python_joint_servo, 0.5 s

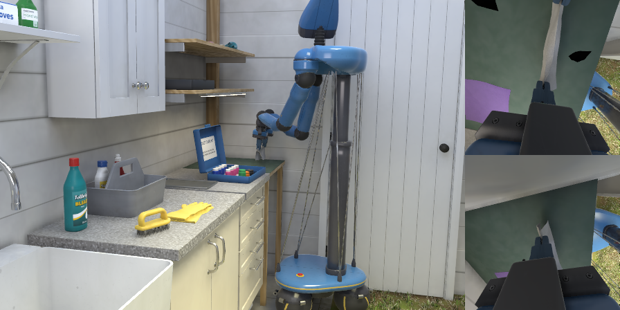R joints 33 8 109 4 -110 61, 435 -425 113, 14 -1 -99, -99 3 -14, 2. L joints -53 36 66 0 -89 -40, 443 -271 114, 13 -17 -98, -99 4 -14, 3. Torso joints 785. Base. Camera -272 3079 538, 26 -96 -14, -97 -26 1
right.servo_j([0.571, 0.134, 1.904, 0.073, -1.916, 1.063])
right.gripper.move(0.002)
left.servo_j([-0.931, 0.620, 1.152, -0.002, -1.557, -0.690])
left.gripper.move(0.003)
torso.move(0.785)
base.move(0.000, 0.000, 0.000)

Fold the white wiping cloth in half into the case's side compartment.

right.gripper.move(0.000)
left.servo_j([-0.934, 0.620, 1.154, -0.008, -1.558, -0.688])
left.gripper.move(0.000)
